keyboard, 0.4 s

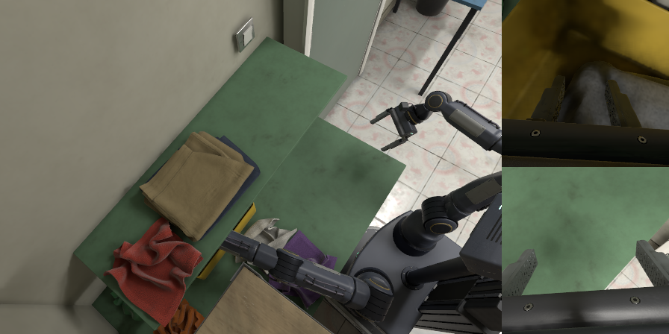R 377 1127 601, -70 71 -13, -19 0 98, 110. L -423 1242 281, -63 76 13, 21 0 98, 44. Base. Camera 2070, -9 91 40, 100 10 0

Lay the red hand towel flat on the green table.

L> d3 r24 w1 i1 j3 z4
